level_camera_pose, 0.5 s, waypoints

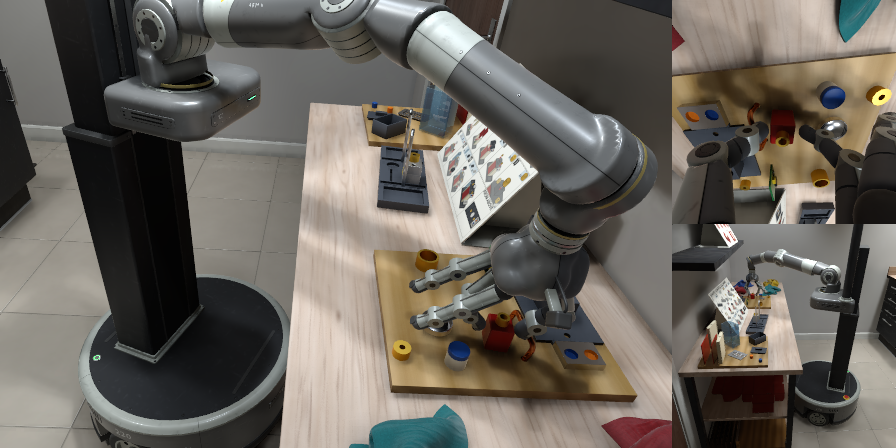R 277 464 473, -1 98 18, -99 -4 13, 41, tips 0 -33 176, 30 121 160, 0 31 178, -30 125 157. Base. Camera 1329, 4 55 83, 100 -8 0
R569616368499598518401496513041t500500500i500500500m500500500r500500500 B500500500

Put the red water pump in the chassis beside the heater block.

R569616368499598518401496513018t500514497i500502499m500483496r500497503
